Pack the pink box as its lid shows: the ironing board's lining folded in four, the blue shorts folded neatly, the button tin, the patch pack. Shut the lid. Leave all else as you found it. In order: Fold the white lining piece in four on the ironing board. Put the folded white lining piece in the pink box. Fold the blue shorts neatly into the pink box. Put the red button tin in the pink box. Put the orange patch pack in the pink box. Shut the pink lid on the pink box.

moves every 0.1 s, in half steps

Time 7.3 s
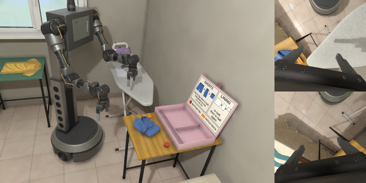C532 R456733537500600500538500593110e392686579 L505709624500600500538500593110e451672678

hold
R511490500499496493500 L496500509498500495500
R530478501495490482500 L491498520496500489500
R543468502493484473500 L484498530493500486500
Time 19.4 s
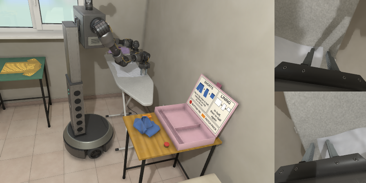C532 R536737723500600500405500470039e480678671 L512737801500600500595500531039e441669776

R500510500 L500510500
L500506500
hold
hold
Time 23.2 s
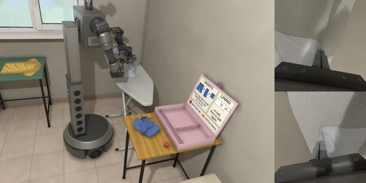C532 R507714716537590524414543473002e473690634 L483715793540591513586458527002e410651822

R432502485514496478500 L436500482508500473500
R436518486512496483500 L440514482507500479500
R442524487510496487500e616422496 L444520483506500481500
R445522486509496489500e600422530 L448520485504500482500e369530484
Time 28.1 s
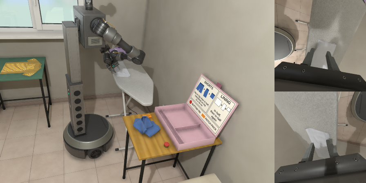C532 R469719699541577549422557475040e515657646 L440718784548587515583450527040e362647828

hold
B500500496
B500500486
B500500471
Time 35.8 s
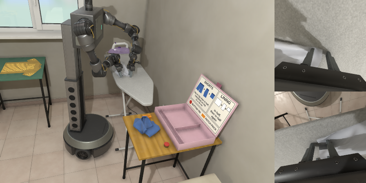C532 R478738707528596509470500595040e435690631 L501738712494600498530500405040e503637766

hold
R500504500500500500460 L500506500500500500460
hold
hold
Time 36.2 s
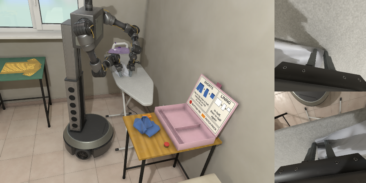C532 R478738707528595509470500595021e435690631 L501738713494600499530501405016e503637765

hold
hold
hold
hold
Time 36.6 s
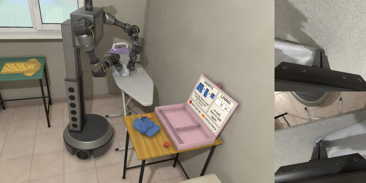C532 R478738707528595509470500595002e435690631 L501738712494600499530501405003e503637765

hold
R504484495499492497500 L500486504498492499500
R505466494502484496500 L500466513498484499500
R507454494502482495500 L502452521500482500500
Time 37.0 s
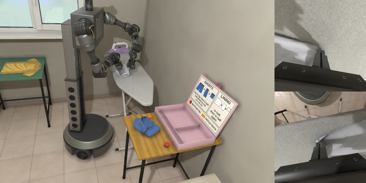C532 R479733706529595512463500593002e436690629 L501733714494600497537500407002e503635768

R505456494501482492500 L497450521499482502500
R509462491500478491500 L500458515496478498500
R514468489495472491500 L502468510494474495500e495480535
R519472487493472490500 L504472506493472492500
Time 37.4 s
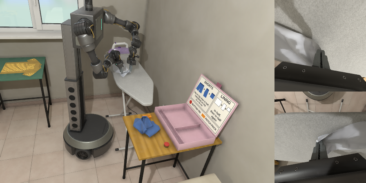C532 R481725704533593516447504585002e439690624 L501725717497600494552496415002e502630776

R521472488493472490500 L504472506491470491500
R518472489493472490500 L503472508490470493500
R517472488494470489500 L501472507490472493500
R517472488494470489500 L503472508492472494500
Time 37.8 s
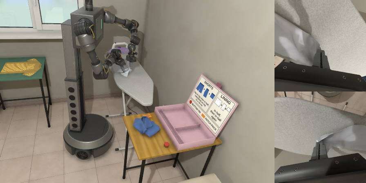C532 R485719702536591519431512571002e440690621 L502719719505599487568487428002e500628784

R517474488493472490500 L504472506493472492500
R518472489493472490500 L504472506493472492500
R518474489494474489500 L503476508493474492500
R510484493497484492500 L502484505494484495500
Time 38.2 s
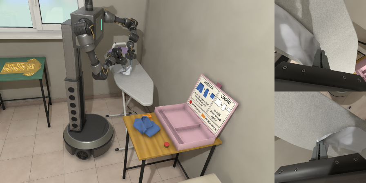C532 R488713699539589523420521556002e439690620 L503713720513598483580480444002e497626790

hold
hold
R501500498
hold
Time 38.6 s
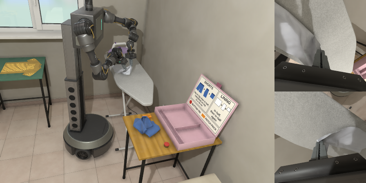C532 R489713699539589523420521556002e439690619 L503713720514597482580479445002e497626791

hold
hold
R497500501
hold
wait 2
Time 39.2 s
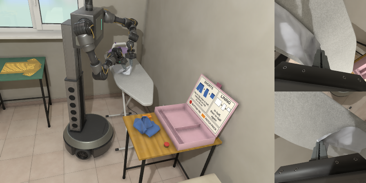C532 R488713699539589523420521556002e439690619 L503713720513597482580479444002e497626791

hold
hold
Re484506510
hold
Re477506516
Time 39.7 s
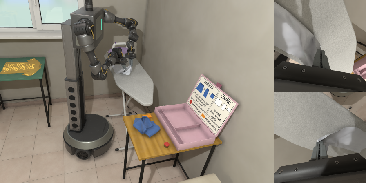C532 R488713699539589523420521556002e437691620 L503713720513597482580479444002e497626791

R500498500
Re480504520
R509502504 L509506504
R522508510 L524512511
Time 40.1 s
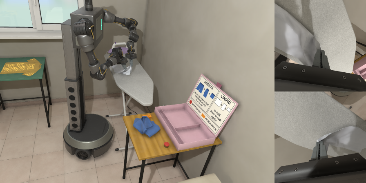C532 R490713700539589523420521556002e434692624 L504714721513598482580479444002e497626791

R531510514 L535518516
R534512518 L538520517
R534512518 L536520517
R532512517 L537518515
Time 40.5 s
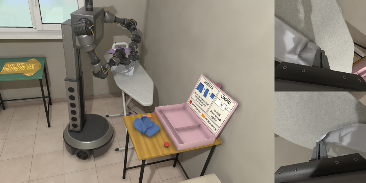C532 R497716704539589523420521556002e438690627 L512718724513598482580479444002e495628793

R531514514 L535524514e500500500
R531520514 L533534515e499508497
R530524516 L531542514
R531526519 L533546515
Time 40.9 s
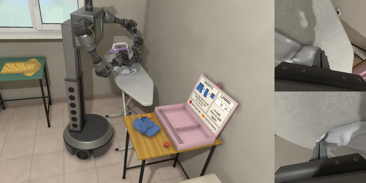C532 R503721707539589523420521556002e443688629 L519726727513598482580479444002e494630793

R529526518 L534544513
R530526516 L532544512
R522520510 L522532510
L511514505
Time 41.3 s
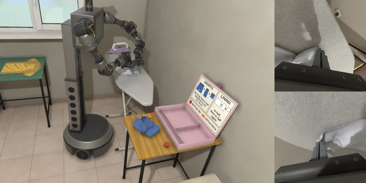C532 R509726710539589523420521556002e448685631 L525734730513598482580479444002e494634791

hold
hold
R498500499
hold
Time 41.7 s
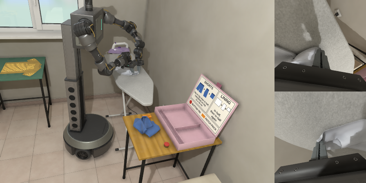C532 R509726710539589523420521556002e448685631 L525734729514597482580479444002e494634790

hold
R500500500500500500526 L502500501500500500525
hold
L500500500
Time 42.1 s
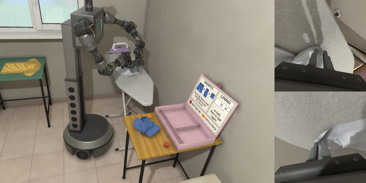C532 R509726710539589523420521556020e448685631 L525734730513597482580479444025e494634791

L498500499
hold
hold
R499492493500500500506 L501490498500500500506
R492474479 L500466496
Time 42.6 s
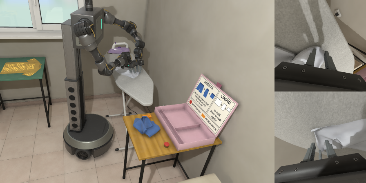C532 R509725709539589523420521556034e448686631 L525733730513597482580479444033e494634791

R489466471 L500454496
R494478480e500500496 L501470498
Re523488497
Re531484499
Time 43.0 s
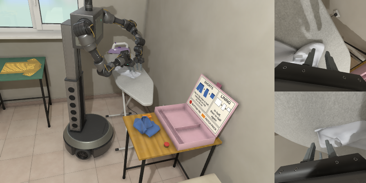C532 R507720705539589523420521556034e448686629 L525727729514597482580479445033e495631792

R502502501e532482501
Re535480500
Re539478500
Re544474500
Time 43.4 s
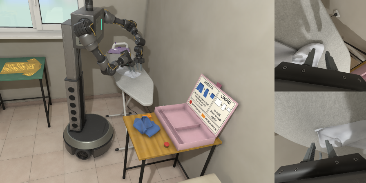C532 R507721706540589523420521556034e456682628 L525727729513597482580479444033e495631792

Re548468500
R502500501e552462497
Re557458495 L500500500
Re560452494
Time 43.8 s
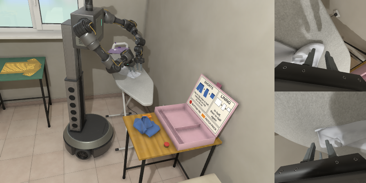C532 R508721706540589523420521556034e467674627 L525727729513597482580479444033e495631792

Re562446495
Re563438496
Re562434499
R500500500e557430504
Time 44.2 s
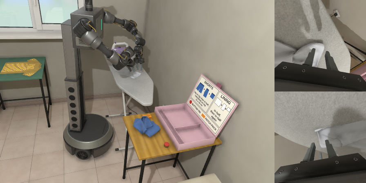C532 R508721706540589523420521556034e480662626 L525727729514597482580479444033e495631792

Re553426509
R498494495499498502506e545430507 L500492500500500500506
R492476479e530454492 L500470496
R490464465499496502500e518476475 L498454490500496500500
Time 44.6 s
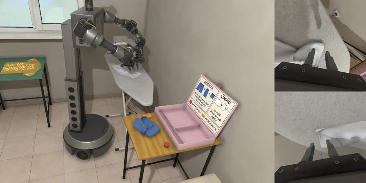C532 R507719704539589523419521555040e489649626 L525725729513597482580479444037e495629792

R494476455496488500500e513486462 L490464478500484500500
R499494449492478499500e511488452 L482484468500472500500
R502502448490474498500 L479494464499468497500
R503502449491474500500 L480496467499468497500
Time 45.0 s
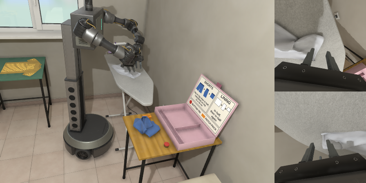C532 R506716694537590524413524543040e491646617 L522720723517597484588478459039e497629789

R503502451491474500500 L477494468499468497500
R501502450490474498500 L478494466499466497500
R501502450490474498500 L478494466499468497500
R502502448492474499500 L478494466498468499500
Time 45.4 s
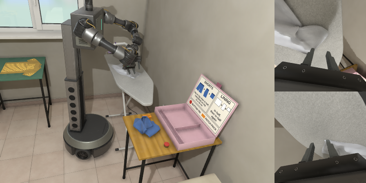C532 R507716683533591524407528524040e492643606 L517719716522597488595476481039e499631783

R502502448492474499500 L478494466498468499500e519504454
R503502449490474498500 L478494466499468497500e521500448
R503502449489472500500 L478494466499468497500e524492438
R503502449491474500500 L475494462496466498500e526482433
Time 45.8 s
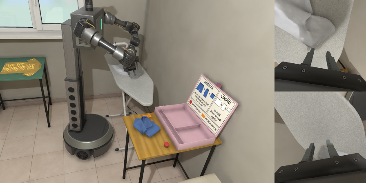C532 R507717672529593524404530503040e492640595 L513717709526596492596474505039e503632772

R505502450491478500500 L472498450492468503500e525478430
R509502447490480502500 L469500438488470508503e518488436
R512502449489480504500 L469502433486470511500e509506442
R513502447489480504503 L469502433486470511500e506508443
